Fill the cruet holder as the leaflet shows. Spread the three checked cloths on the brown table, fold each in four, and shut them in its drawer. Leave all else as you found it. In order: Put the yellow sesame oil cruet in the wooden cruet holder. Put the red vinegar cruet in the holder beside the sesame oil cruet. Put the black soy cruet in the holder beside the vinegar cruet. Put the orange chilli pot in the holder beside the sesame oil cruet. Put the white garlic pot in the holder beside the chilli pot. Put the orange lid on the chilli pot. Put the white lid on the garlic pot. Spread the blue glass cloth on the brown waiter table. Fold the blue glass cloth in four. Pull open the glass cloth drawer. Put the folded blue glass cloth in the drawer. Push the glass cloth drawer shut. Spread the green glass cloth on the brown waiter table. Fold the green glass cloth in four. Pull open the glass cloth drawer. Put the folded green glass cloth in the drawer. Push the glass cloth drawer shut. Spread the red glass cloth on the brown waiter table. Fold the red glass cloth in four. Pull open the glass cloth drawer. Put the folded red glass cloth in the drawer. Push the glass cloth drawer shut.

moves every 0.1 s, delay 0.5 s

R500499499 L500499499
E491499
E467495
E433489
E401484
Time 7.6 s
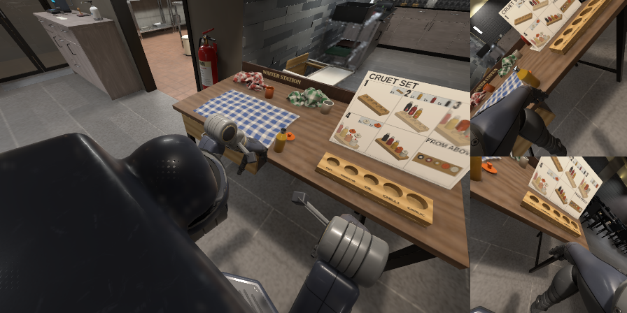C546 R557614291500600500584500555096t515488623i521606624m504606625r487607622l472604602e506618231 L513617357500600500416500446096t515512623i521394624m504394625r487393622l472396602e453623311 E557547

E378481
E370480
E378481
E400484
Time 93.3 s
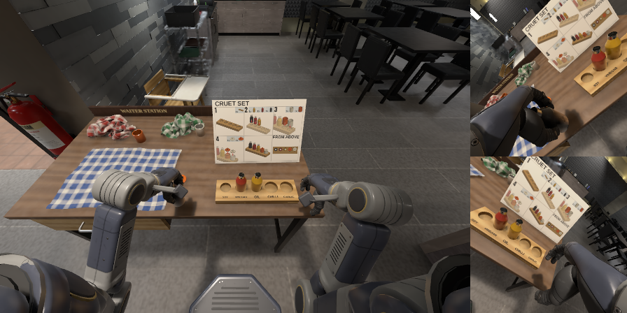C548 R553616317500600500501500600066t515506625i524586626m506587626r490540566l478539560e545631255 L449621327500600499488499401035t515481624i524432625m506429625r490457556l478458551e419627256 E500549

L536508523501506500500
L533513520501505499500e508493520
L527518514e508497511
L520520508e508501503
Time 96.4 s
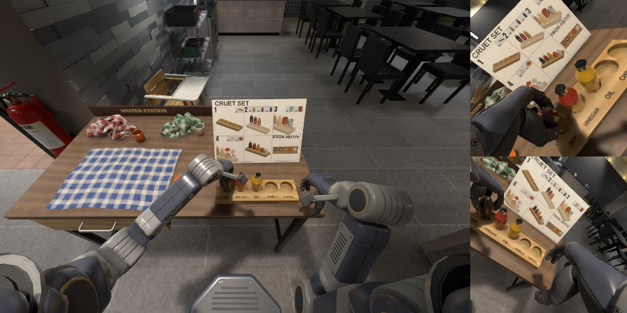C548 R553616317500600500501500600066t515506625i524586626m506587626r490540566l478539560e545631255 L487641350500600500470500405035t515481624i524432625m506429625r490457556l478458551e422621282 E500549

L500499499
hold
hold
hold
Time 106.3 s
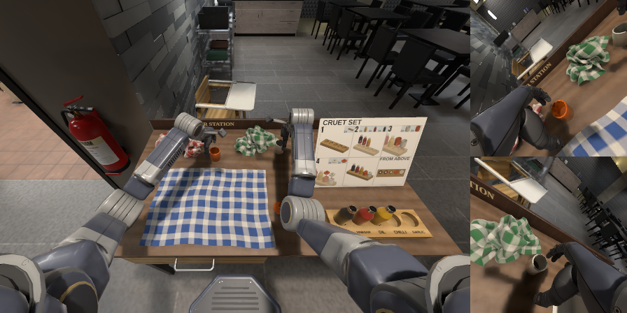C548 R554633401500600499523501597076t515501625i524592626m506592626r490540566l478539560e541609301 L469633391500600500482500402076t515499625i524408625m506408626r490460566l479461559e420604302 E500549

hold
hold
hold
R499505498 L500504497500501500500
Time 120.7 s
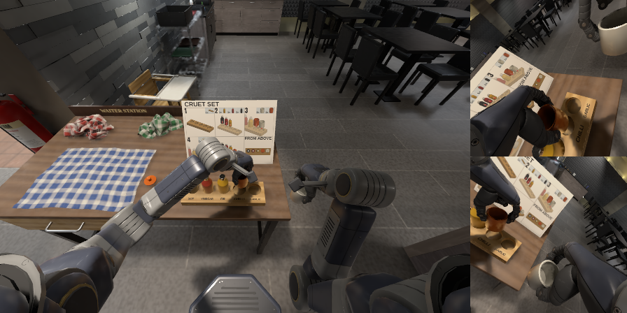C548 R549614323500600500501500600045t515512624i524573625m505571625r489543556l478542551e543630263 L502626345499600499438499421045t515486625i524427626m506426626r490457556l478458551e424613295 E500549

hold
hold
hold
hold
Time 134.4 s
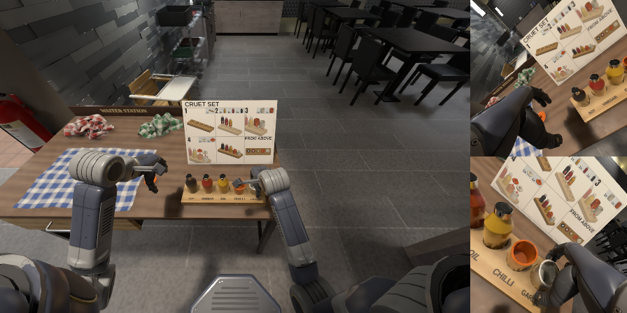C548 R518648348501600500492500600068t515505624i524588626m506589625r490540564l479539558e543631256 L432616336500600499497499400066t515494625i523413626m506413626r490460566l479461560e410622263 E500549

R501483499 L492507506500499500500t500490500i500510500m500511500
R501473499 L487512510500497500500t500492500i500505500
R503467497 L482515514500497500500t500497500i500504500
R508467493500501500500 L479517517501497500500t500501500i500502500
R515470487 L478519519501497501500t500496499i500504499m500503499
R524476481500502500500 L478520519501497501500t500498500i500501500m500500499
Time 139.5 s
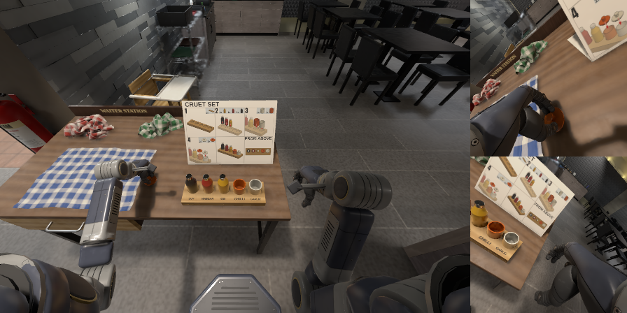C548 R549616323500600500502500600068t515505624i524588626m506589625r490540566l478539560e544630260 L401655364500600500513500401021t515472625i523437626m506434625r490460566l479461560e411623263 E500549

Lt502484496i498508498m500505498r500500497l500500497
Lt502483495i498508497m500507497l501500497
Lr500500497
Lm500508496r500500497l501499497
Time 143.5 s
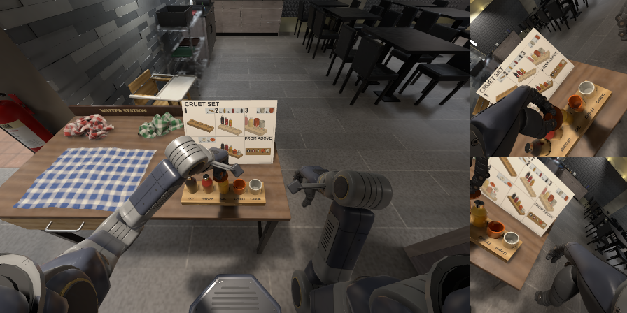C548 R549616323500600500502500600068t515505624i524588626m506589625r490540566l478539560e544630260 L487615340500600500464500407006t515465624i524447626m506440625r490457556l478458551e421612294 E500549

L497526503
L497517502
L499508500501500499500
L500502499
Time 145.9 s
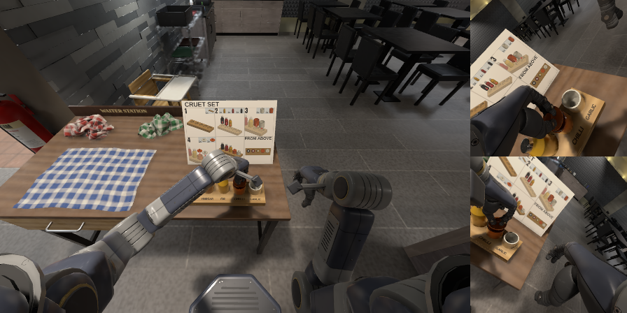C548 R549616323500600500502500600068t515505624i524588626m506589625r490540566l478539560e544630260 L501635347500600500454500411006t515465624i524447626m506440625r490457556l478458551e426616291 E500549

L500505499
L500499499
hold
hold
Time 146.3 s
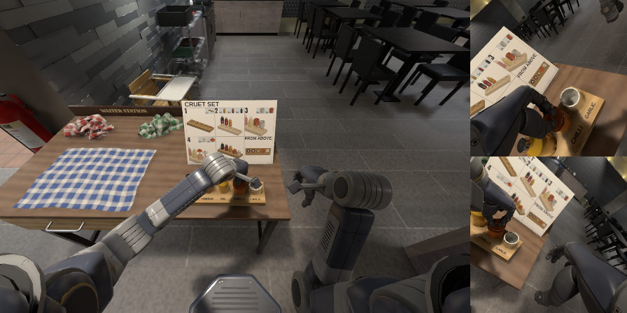C548 R549616323500600500502500600068t515505624i524588626m506589625r490540566l478539560e544630260 L501637347500600500455500411006t515465624i524447626m506440625r490457556l478458551e425617290 E500549

hold
hold
hold
hold
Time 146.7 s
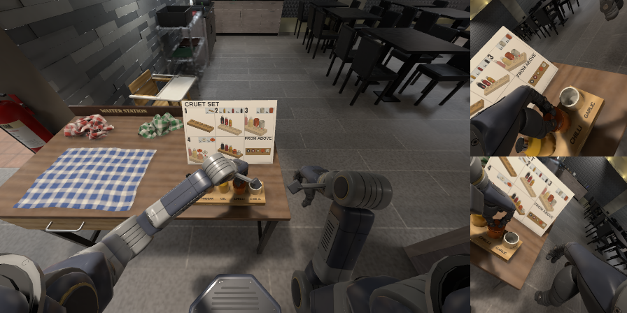C548 R549616323500600500502500600068t515505624i524588626m506589625r490540566l478539560e544630260 L501638347500600500454500411006t515465624i524447626m506440625r490457556l478458551e425617290 E500549

L499500499
L499500499499500500500
L499500500
L499501500
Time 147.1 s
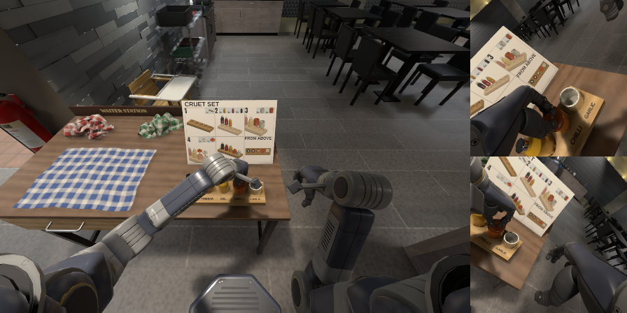C548 R549616323500600500502500600068t515505624i524588626m506589625r490540566l478539560e544630260 L501638347500600500455500411006t515465624i524447626m506440625r490457556l478458551e425617289 E500549

L499502499
L499504499
L499505499
L499499499
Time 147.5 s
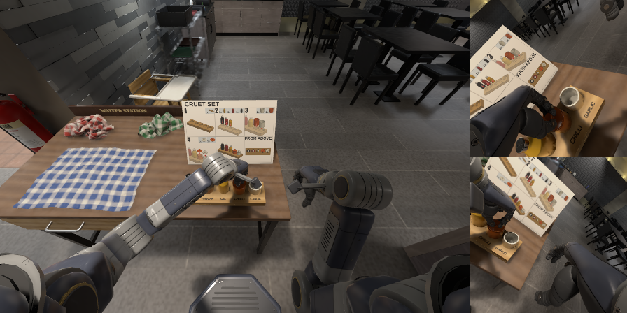C548 R549616323500600500502500600068t515505624i524588626m506589625r490540566l478539560e544630260 L501638347500600499454499411006t515465624i524447626m506440625r490457556l478458551e425617289 E500549

L500498500
hold
hold
hold
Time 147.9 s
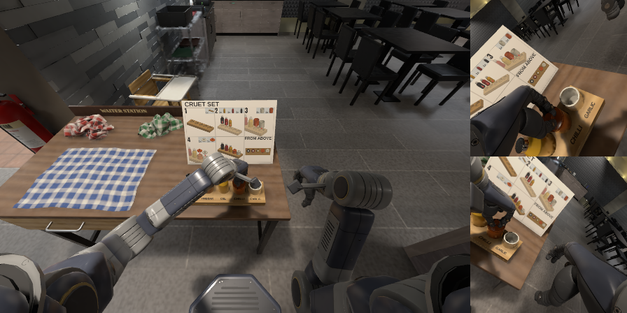C548 R549616323500600500502500600068t515505624i524588626m506589625r490540566l478539560e544630260 L501638348500600500454500411006t515465624i524447625m506441624r490457556l478458551e425617290 E500549

hold
hold
hold
Lt500485495i499505498m500507497
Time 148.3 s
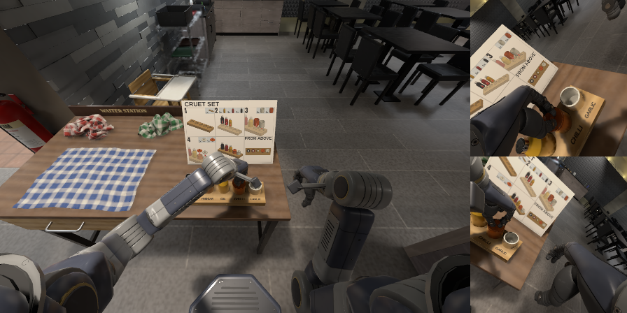C548 R549616323500600500502500600068t515505624i524588626m506589625r490540566l478539560e544630260 L501638347500600499454499411006t515465624i524447625m506441625r490457556l478458551e425617289 E500549

L500499500501500500500
hold
L500500500
L500501500t500488496i499503499m500507497
L500501500t500490497i499502500m500506498
L500502499
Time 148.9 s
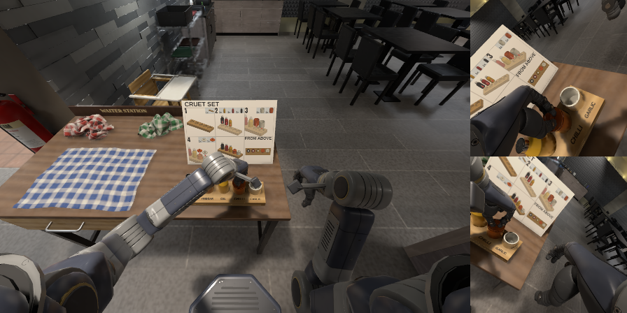C548 R549616323500600500502500600068t515505624i524588626m506589625r490540566l478539560e544630260 L501638347500600499454499411006t515465624i524447625m506441625r490457556l478458551e425617289 E500549

L500503499i499503499
L499502499m500507497
L500499499
L500499500t501488496i499504498
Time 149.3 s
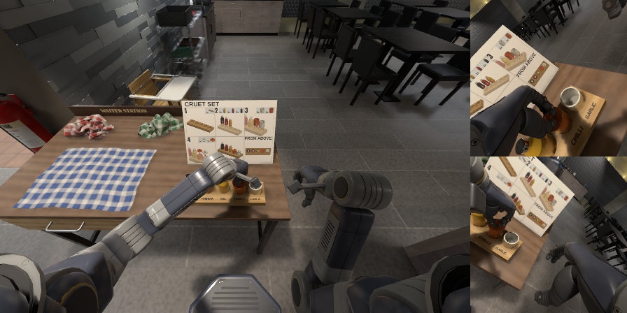C548 R549616323500600500502500600068t515505624i524588626m506589625r490540566l478539560e544630260 L501638348500600500455500411006t515465624i524447625m506440625r490457556l478458551e425617289 E500549

hold
L499499499m499507496
hold
hold
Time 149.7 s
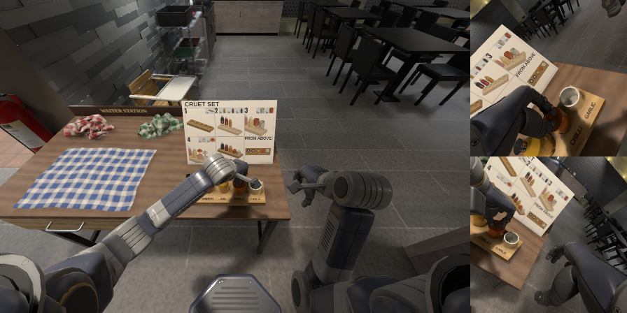C548 R549616323500600500502500600068t515505624i524588626m506589625r490540566l478539560e544630260 L501639348500600500454500411006t514465624i524447626m506440625r490457556l478458551e425618289 E500549

Lt501492498i499503500m500506498
Lt500497499i500501499m500502499
Lt500501500i500499500m500499500
Lt500502500i500497500m500498500
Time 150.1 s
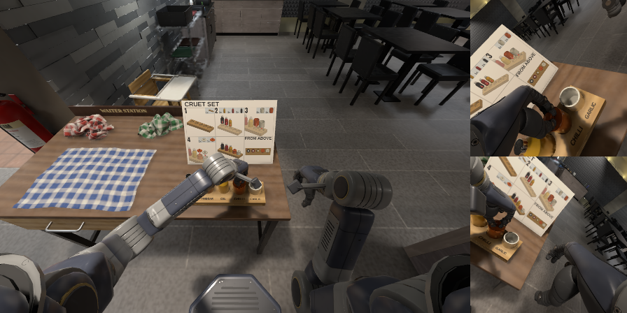C548 R549616323500600500502500600068t515505624i524588626m506589625r490540566l478539560e544630260 L501639348500600500455500411006t515464624i524447625m506440625r490457556l478458551e426617289 E500549

Lt500503500i500496500m500497500
Lt500504500i500495500m500496500
Lt500511500i501483500m500489500r500502504l500500503
Lt500512500i499482500m500488500r500501504l500501503
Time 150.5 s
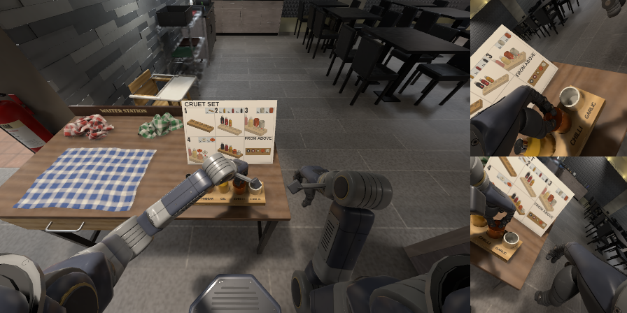C548 R549616323500600500502500600068t515505624i524588626m506589625r490540566l478539560e544630260 L501639348500600500454500411007t515465624i524447625m506439625r490457556l478458551e426617289 E500549

Li499487500m501493500r500502507l501502506
Lt500505500i499496500l500501503
Lr500501505l500500503
Lr500500502l500500502
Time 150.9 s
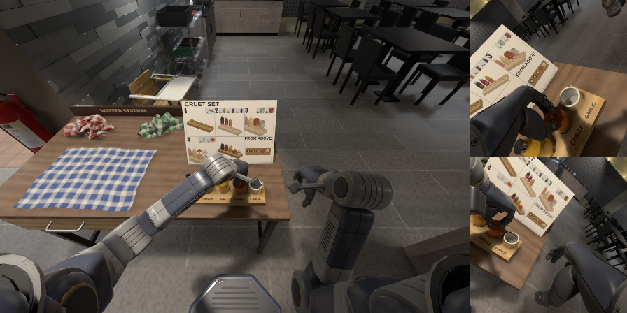C548 R549616323500600500502500600068t515505624i524588626m506589625r490540566l478539560e544630260 L501639348500600500455500411016t515469624i524441625m506435625r490457556l478458551e426617289 E500549

Lr500500502
hold
Ll501500501
hold
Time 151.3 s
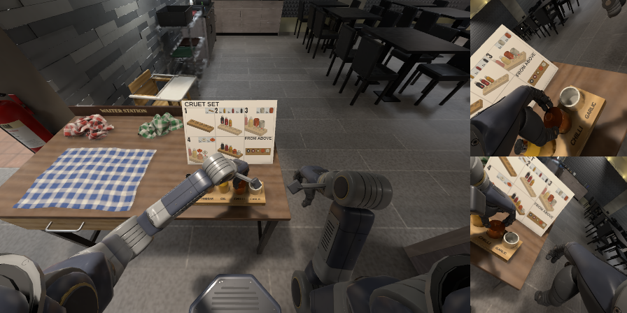C548 R549616323500600500502500600068t515505624i524588626m506589625r490540566l478539560e544630260 L501639348500600500455500411040t515480624i524426626m507425625r490460564l478460557e426617289 E500549

Ll500501501
Rt500505500i500497500m500496500 L500498499
Rt500512500i500489500m500488500 L500492499
Rt500512500m500488500 L500484500
Rt500499500i500494500m500498500 L500474499
Rt500505499m500498499r500500499l500500499 L499465498
Rt500501500i500496500m500497500r501500500l501500500 L495462496
Rt500504500 L489464493500499500500
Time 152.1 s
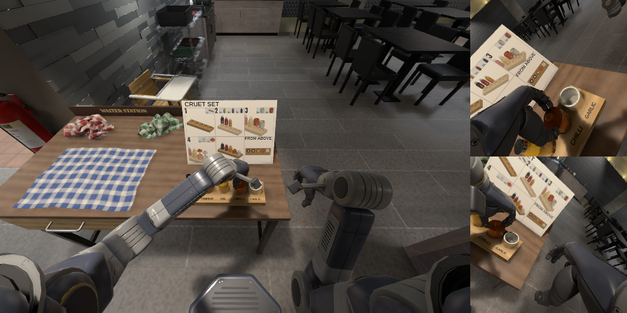C548 R549616323500600500502500600066t515507624i524587626m506588625r490540566l478539560e544630260 L501639348500600500455500411040t515481624i524426626m507425625r490460566l478461560e426617289 E500549

Rt500504500i500496499m500498500 L480473487500495500500e491494504
Rt501514498i499493498m500494498r499500497l500500498 L470483481500491500500
Rt500501500i500501500m500499500r499500500l499500500 L463490477500490500500
Rl500500501 L459494474500490500500
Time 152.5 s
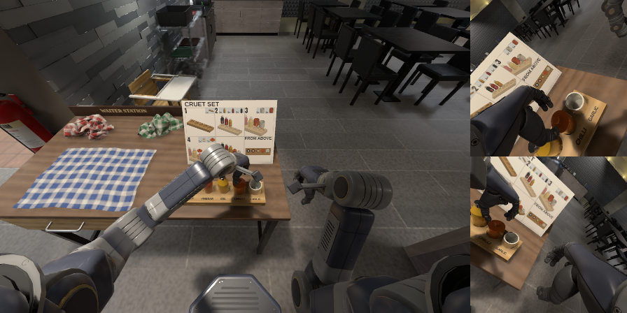C548 R549616323500600500502500600049t515514624i524578626m506579625r490540566l478539559e544630260 L501628348500600500454500411040t515481624i524426626m507425625r490460566l478461560e426614295 E500549

Rl500500501 L457497474499490500500
Ri500501500 L457498477499490500500e485512472
L456498481499490501500e486510471
L454499484499490501500e489510468
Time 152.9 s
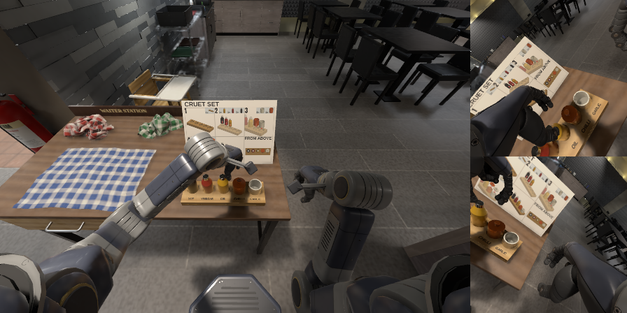C548 R549616323500600500502500600035t515523624i524572625m506574625r490540565l479539559e544630260 L492616343500600501461501408040t515481624i524426626m507425625r490460566l478461560e423611296 E500549

L453500486500490501500e492511466
L453500488500490501500
L458499491499492500500
L466500493499493500500
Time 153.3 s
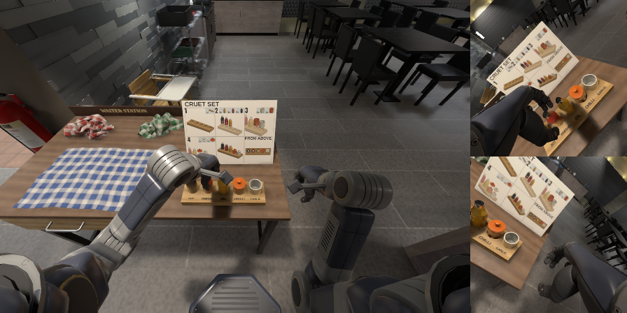C548 R549616323500600500502500600039t515520624i524574625m506574625r490540566l479539560e544631260 L476614333501600500474501404040t515481624i524426626m507425625r490460566l478461560e417618284 E500549

L476500494500495501500
L485500496500497501500
L493499498
hold
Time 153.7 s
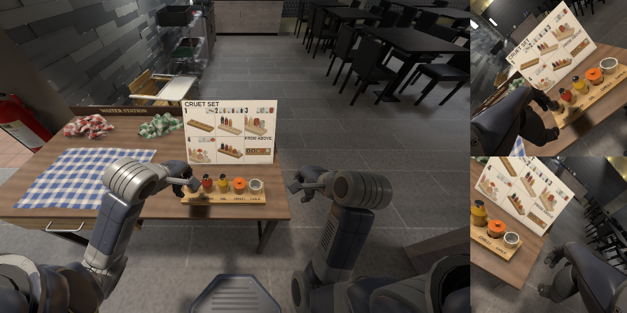C548 R549616323500600500502500600039t515520624i524574625m506574625r490540566l478539560e544630260 L453613327500600501491501400040t515481624i524426626m507425625r490460566l478461560e413622269 E500549

hold
hold
hold
hold
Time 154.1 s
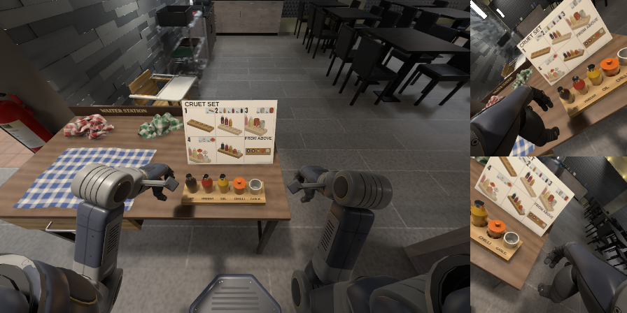C548 R549616323500600500502500600039t515520624i524574625m506574625r490540566l478539560e544630260 L442613325500600500498500400040t515481624i524426626m507425625r490460566l478461560e414624262 E500549

L501500499
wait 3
B499497500
B495489500
B490478499
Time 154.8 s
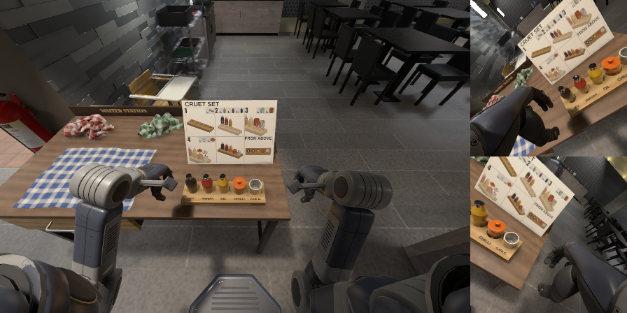C548 R549616323500600500502500600039t515520624i524574625m506574625r490540566l478539560e544630260 L441613325500600500499500400040t515481624i524426626m507425625r490460566l478461560e414624262 E500549

B485466498
B481456498
B478449499
B476445498
B475443498
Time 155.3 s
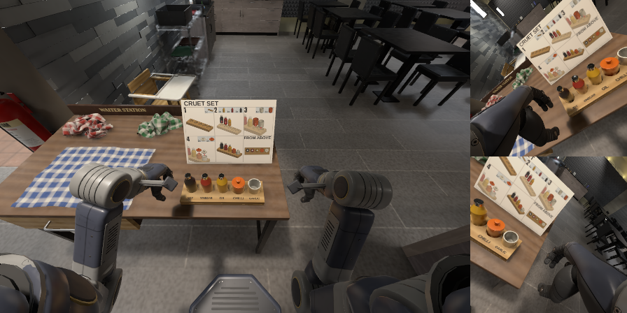C548 R549616323500600500502500600039t515520624i524574625m506574625r490540566l478539560e545630260 L442614324501600500499500400040t515481624i524426626m507425625r490460566l478461560e414624262 E500549

B476444498
B477448498
B479453498
B483460499
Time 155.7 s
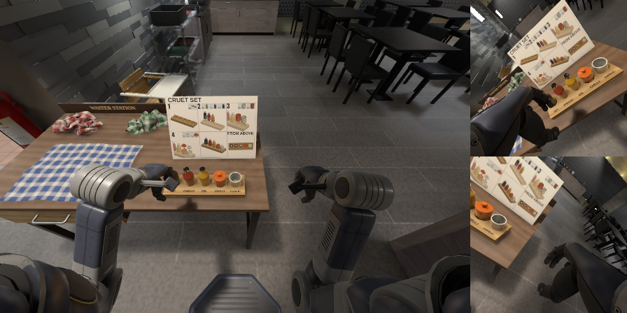C548 R549616323500600500502500600039t515520624i524574625m506574625r490540566l478539560e541630261 L442613324500600500498500400040t515481624i524426626m507425625r490460566l478461560e411624264 E500549

B488470499
B492482499
B496492500
B500496504
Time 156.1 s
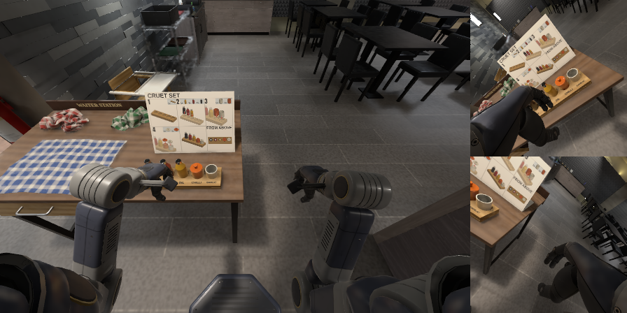C548 R548616323500600500502500600039t515520624i524574625m506574625r490540566l478539560e541630262 L441613325500600500499500400040t515481624i524426626m507425625r490460566l478461560e410624263 E500549

B501494509
B500488516
B500481523
B500475530
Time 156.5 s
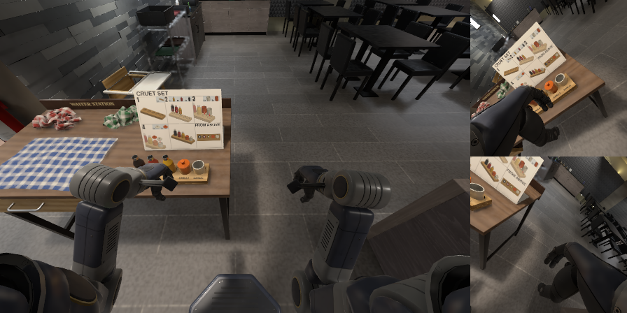C548 R548616324499600500502500600039t515520624i524574625m506574625r490540566l478539560e542630261 L441613325499600500499500400040t515481624i524426626m507425625r490460566l478461560e412624263 E500549

B501471535
B501467541
B502462547
B502458553
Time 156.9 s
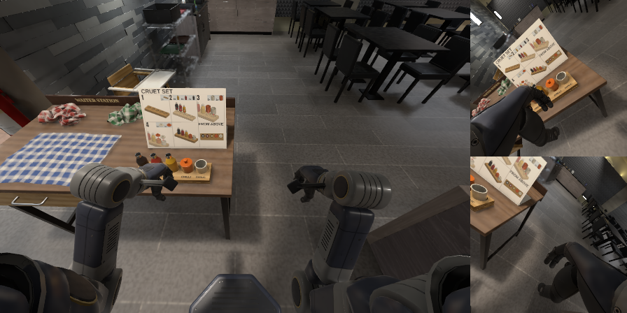C548 R549616323500600500502500600039t515520624i524574625m506574625r490540566l478539560e545630259 L442614325500600500499500400040t515481624i524426626m507425625r490460566l478461560e414624262 E500549

B503454558
B503450563
B503447567
B503444570
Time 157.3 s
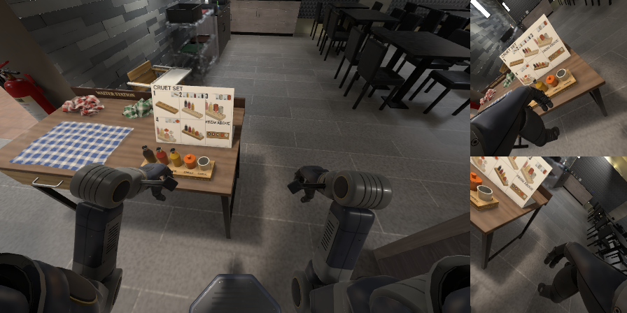C548 R549616323500600500502500600039t515520624i524574625m506574625r490540566l478539560e543630260 L442614325500600500498500400040t515481624i524426626m507425625r490460566l478461560e412624264 E500549

B504441573
B505439577
B505437579
B505436581
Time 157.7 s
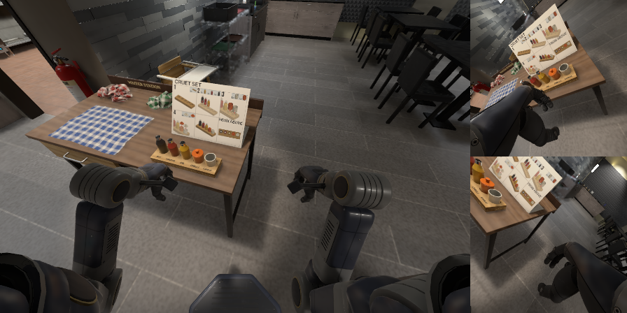C548 R549616323500600500502500600039t515520624i524574625m506574625r490540566l478539560e542630259 L442614325500600500499500400040t515481624i524426626m507425625r490460566l478461560e412624265 E500549

B505435582
B505434583
B505434583
B505434583
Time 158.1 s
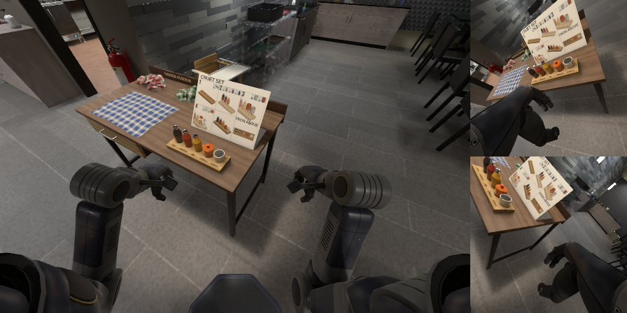C547 R549616324500600500502500600039t515520624i524574625m506574625r490540566l478539560e544630261 L442613325500600500499500400040t515481624i524426626m507425625r490460566l478461560e414624263 E500549

B505435582
B504436580
B504438578
B504440576
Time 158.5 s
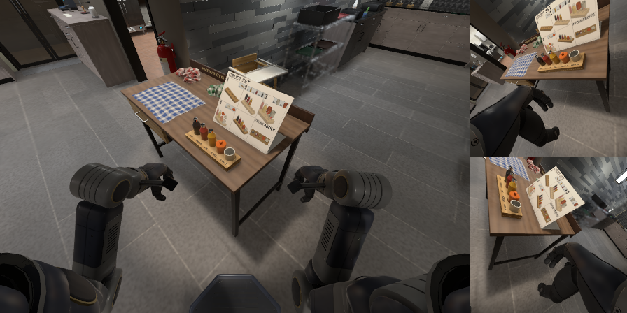C548 R549616324500600500502500600039t515520624i524574625m506574625r490540566l478539560e544630261 L441614325500600500499500400040t515481624i524426626m507425625r490460566l478461560e414624262 E500549

B504442573
B504445569
B503448565
B503451561
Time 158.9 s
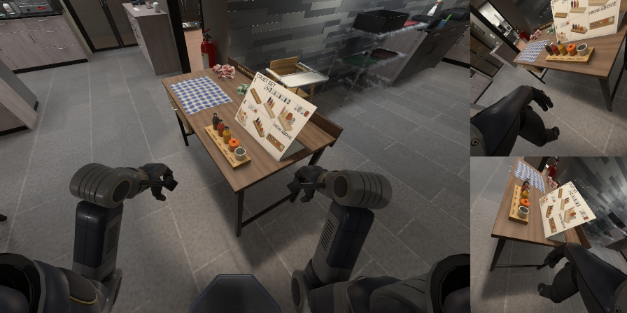C548 R549616324500600500502500600039t515520624i524574625m506574625r490540566l478539560e541630259 L441613325500600500499500400040t515481624i524426626m507425625r490460566l478461560e411624265 E500549

B502455556
B502460551
B501464545
B501468539
